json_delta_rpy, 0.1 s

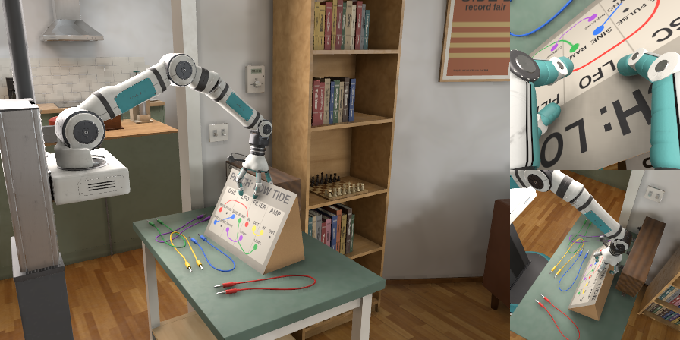R 667 65 208, -19 -2 -98, 98 11 -19, 83, tips 0 -48 147, 46 -15 147, 28 42 147, -29 40 147, -45 -17 146. Base. Camera -113 -1311 735, 48 83 -27, 86 -50 -1

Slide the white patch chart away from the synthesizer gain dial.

{"arm": {"position": {"x": 2.7, "y": -13.6, "z": -0.6}, "rotation": {"roll": 0.0, "pitch": 0.5, "yaw": 2.8}, "grip": 0.43, "index": {"index_x": -1.2, "index_y": 0.2, "index_z": -0.3}, "little": {"little_x": 0.7, "little_y": 1.6, "little_z": -0.5}}}
